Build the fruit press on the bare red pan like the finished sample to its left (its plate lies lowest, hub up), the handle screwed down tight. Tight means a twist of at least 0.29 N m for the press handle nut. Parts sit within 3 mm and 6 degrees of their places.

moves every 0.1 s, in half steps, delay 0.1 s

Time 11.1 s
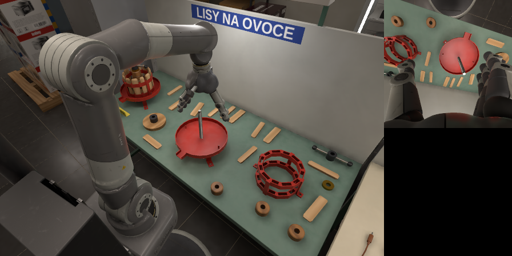C545 R502643417500600500414500551152t500408676i530590678m500590678r470590678e449548337

hold
Ri500503499r500503499
Ri500513494r500513494
Ri500520490r500520490
Ri500528483r500528483
Ri500522485r500522485
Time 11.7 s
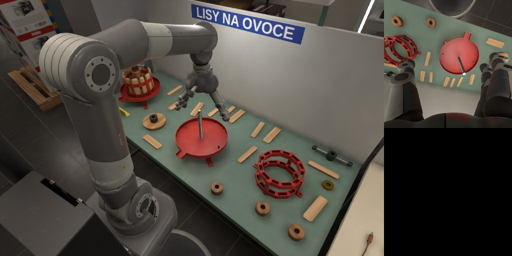C545 R502643417500600500414500551152t500408676i530606671m500590678r470606671e449548337

Ri500512491r500512491
Ri500506495r500506495
Ri500503497r500503497
Rt500501500m500499500
R495504506500502500500t500509500i500502498m500491500r500502498
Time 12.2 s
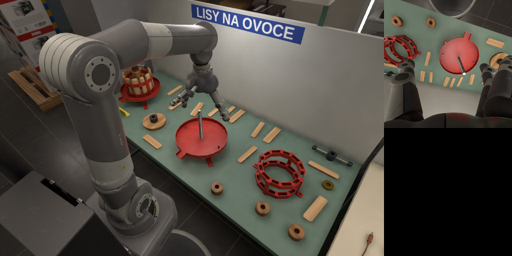C545 R502643417500600500414500551152t500407676i530623659m500590678r470623659e449548337

R487512513501506498500t500512500m500488500
R473524527505512497500t500511499m500489499
R458536543508520496500t500509499m500490499
R448546553508524493500t500508500m500489500
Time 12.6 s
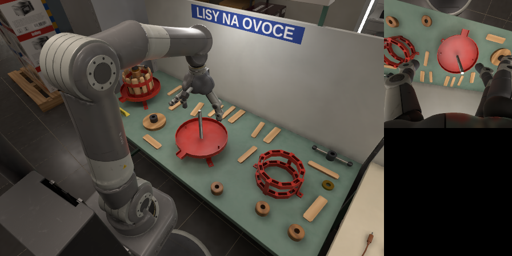C545 R498646421502600502418500557134t500420676i530622660m500577678r470622660e449548338

R443550559509526492500t500507500m500488500
R439552561509528492500t500507500m500488500
R438552563509528492500t500507500m500488500
R438554566510528490500t500507500m500488500
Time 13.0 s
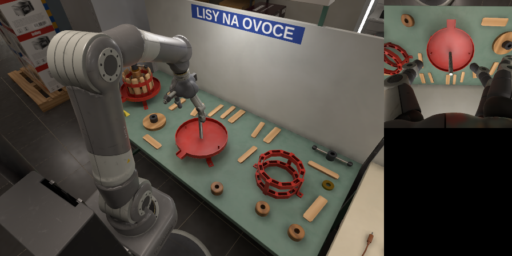C545 R487656433508600506430501571114t500427676i530622660m500564678r470622660e449549344

R438556566510528490500t500508500m500488500
R436556564510528490500t500509500m500488500
R438554566509528489500t500509500m500489500
R438554566509528489500t500510500m500495500
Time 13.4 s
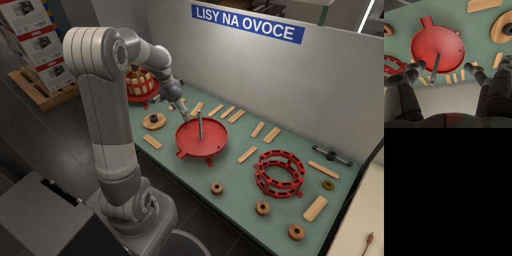C545 R472670449518598510450501586089t500436676i530622660m500548678r470622660e449551356

R437554567506528489500t500510500m500496500
R437554567506528489500t500510500
R438554566507528488500t500509500
R439554564506528487500t500500499m500498500
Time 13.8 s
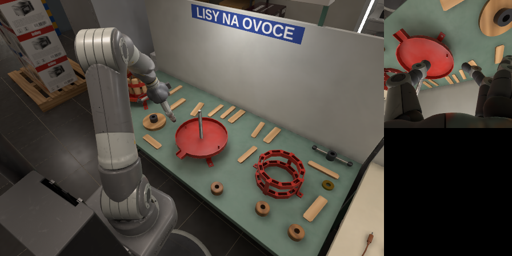C545 R460680462527596508468501595075t500446676i530622660m500544678r470622660e444559375

R438554566504528488500t500505499i500501499m500489498r500501499
R438556566504528488500i500503497m500499500r500503497
R438554566503528487500t500505500m500502500
R440554567501528488500t500501500m500503501
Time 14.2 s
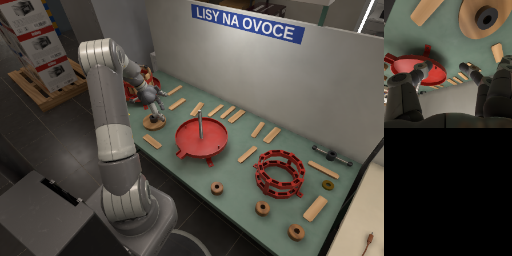C545 R445694478539592502493501600064t500451676i530621660m500538677r470621660e433573393

R440554567501528488500t500503500i500505496m500503500r500505496
R445550561501524488500
R449546554500522490500i500503497r500503497
R460538545501518493500
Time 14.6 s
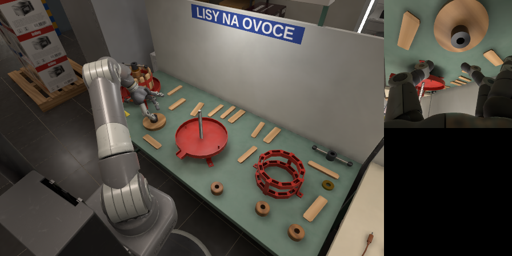C545 R432705492546588493514501599065t500454676i530625657m500542678r470625657e420596410

R471526533501512496500
R482512519501506496500
R494504508501502498500
hold
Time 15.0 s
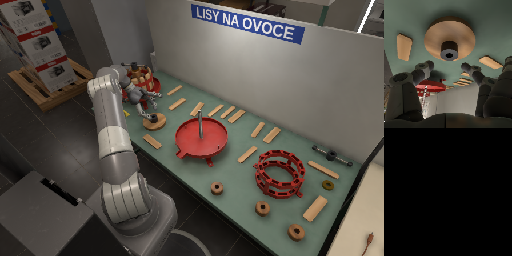C545 R427710498549586488523500597065t500455676i530625657m500543678r470625657e415614417

hold
hold
R500500500
R500502500
R500512500
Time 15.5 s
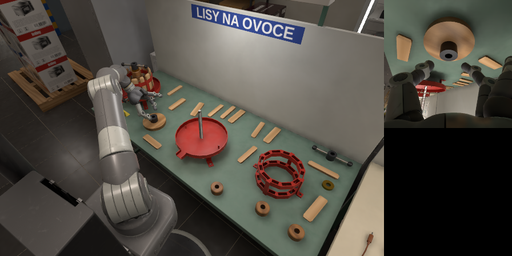C545 R427710498549587489522500597065t500455676i530625657m500543678r470625657e415614417

R499526502
R499534504
R498536503
R499530502
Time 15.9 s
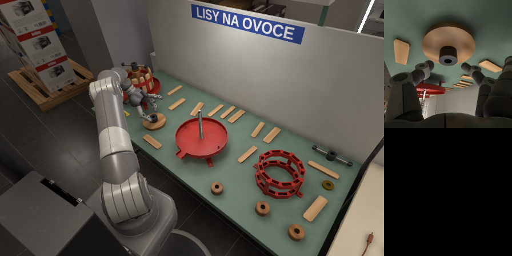C545 R427715499549587489523500597065t500455676i530625657m500543678r470625657e415618418

R500522500
hold
R500502500
hold
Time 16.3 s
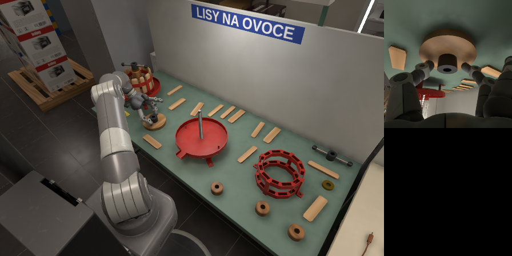C545 R426720499549587489522500597065t500455676i530625657m500543678r470625657e414622419

hold
Rt500505500m500495500
hold
Rt500505500
Rt500505500m500495500
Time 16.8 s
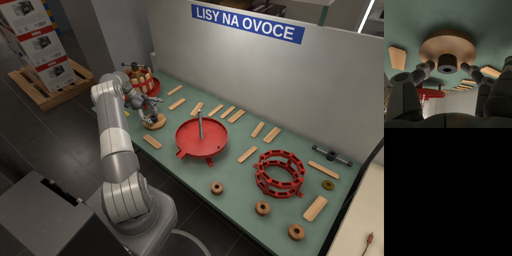C545 R426720499549587489522500597059t500457676i530625657m500540678r470625657e414621419

Rt500505500m500495500
Rt500505500
Rt500505500m500495500
Rt500505500m500495500
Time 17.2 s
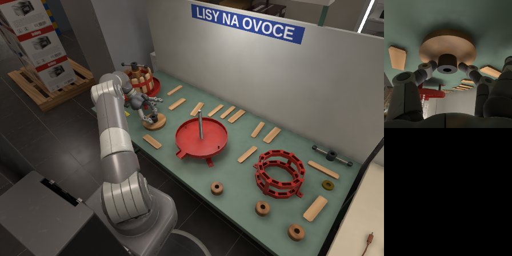C545 R426720499549587489522500597049t500462676i530625657m500535678r470625657e414621419

Rt500505500
Rt500499500m500496500
Rt500502499
Rt500509498i500495504m500487497r500495504
Rt500516496i500493506m500478493r500493506
Rt500518495i500493506m500475491r500493506
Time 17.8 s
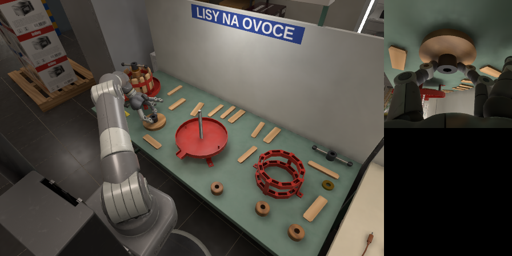C545 R426720499549587489522500597041t500465676i530624657m500530678r470624657e414621418

R500496500t500519495i500492506m500474491r500492506
R500488500i500492506r500492506
R504474498i500492506r500492506
R511456493500502500500i500492505m500473490r500492505
